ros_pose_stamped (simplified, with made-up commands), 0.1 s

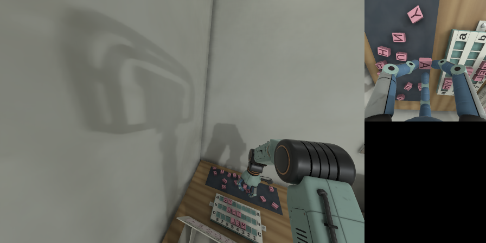R 503 -207 66, 0 0 -100, -56 83 0, 26, tips 0 -22 146, 19 12 146, -16 9 145. Base. Camera 65 203 742, 90 -7 -44, -7 -100 0
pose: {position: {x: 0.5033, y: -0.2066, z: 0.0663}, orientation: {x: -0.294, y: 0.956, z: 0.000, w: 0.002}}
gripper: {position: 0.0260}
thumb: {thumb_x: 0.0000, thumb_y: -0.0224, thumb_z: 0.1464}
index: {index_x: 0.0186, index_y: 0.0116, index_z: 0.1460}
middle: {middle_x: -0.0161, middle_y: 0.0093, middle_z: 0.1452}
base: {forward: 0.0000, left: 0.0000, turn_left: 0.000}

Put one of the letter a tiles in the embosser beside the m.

pose: {position: {x: 0.4915, y: -0.2017, z: 0.0668}, orientation: {x: -0.141, y: 0.990, z: 0.000, w: 0.000}}
gripper: {position: 0.0116}
thumb: {thumb_x: 0.0000, thumb_y: -0.0204, thumb_z: 0.1455}
index: {index_x: 0.0162, index_y: 0.0087, index_z: 0.1450}
middle: {middle_x: -0.0166, middle_y: 0.0097, middle_z: 0.1447}
